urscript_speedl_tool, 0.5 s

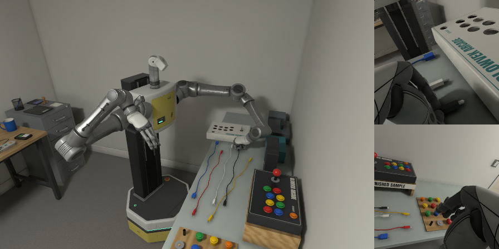R -175 571 933, 25 97 3, 55 -12 -83, 104, tips 9 -10 133, 25 112 135, 7 113 135, -11 113 131. L 351 902 1345, 9 96 28, 95 0 -31, 0, tips 18 -42 122, 20 -59 123, 7 -47 73, -11 -44 65. Base. Camera 904, -1 47 88, 100 1 0

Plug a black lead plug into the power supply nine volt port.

speedl(in_tool([0.000, 0.000, 0.000, 0.00, 0.00, 0.00]), a=5) # right
rq_move(0) # right
set_thumb([0.000, 0.000, 0.000]) # right
set_index([0.000, 0.000, 0.000]) # right
set_middle([0.000, 0.000, 0.000]) # right
set_ring([0.000, 0.000, 0.000]) # right
speedl(in_tool([0.031, 0.004, -0.061, -0.01, 0.00, 0.05]), a=5) # left
rq_move(255) # left
set_thumb([-0.001, 0.009, 0.005]) # left
set_index([-0.002, -0.008, 0.005]) # left
set_middle([0.000, -0.002, -0.007]) # left
set_ring([0.000, -0.002, -0.006]) # left
set_base([0.000, 0.000, 0.000])
